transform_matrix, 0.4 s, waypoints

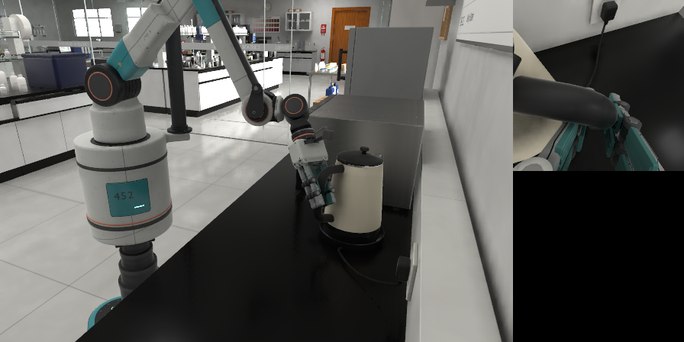R 539 464 147, 62 2 -79, 9 -99 5, 22. Camera 1241 11 540, -87 34 -36, 36 93 0
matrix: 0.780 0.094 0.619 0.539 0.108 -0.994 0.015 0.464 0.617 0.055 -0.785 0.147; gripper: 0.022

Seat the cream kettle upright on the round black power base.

matrix: 0.786 0.094 0.611 0.537 0.083 -0.995 0.047 0.465 0.613 0.014 -0.790 0.129; gripper: 0.000
